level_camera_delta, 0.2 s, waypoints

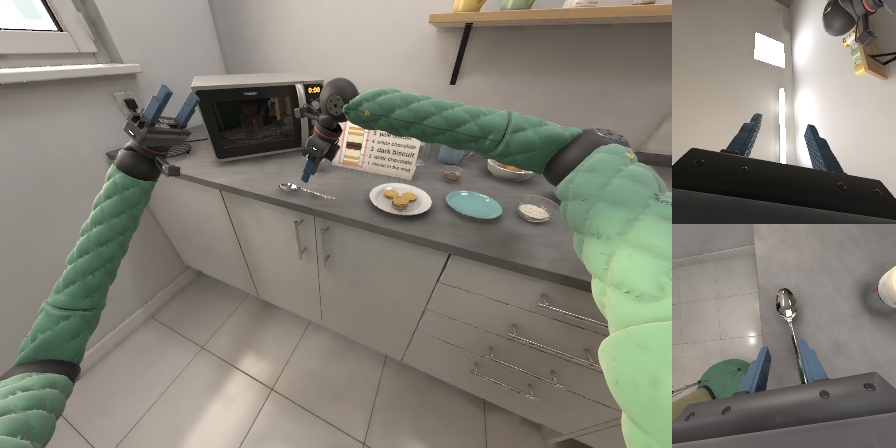R -76 284 587, -40 91 13, 31 0 95, 39. L -325 84 530, 72 -69 9, 19 32 93, 60. Base. Head -1 38. Camera 1262, 0 62 78, 100 0 0

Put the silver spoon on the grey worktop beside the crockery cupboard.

R520460460500500500509 L499501500501500500500 B500500500 E501500
